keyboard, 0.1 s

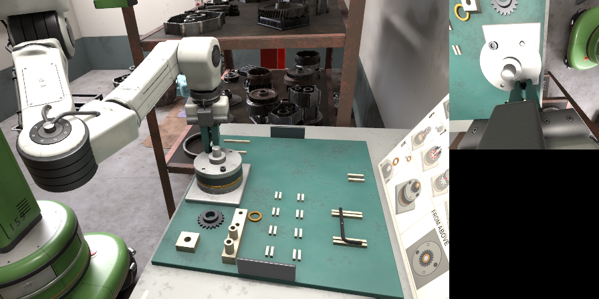R -65 410 697, 1 100 0, -100 1 9, 12. Base. Camera 507, -4 52 85, 100 8 0

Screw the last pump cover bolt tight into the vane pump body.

> z15
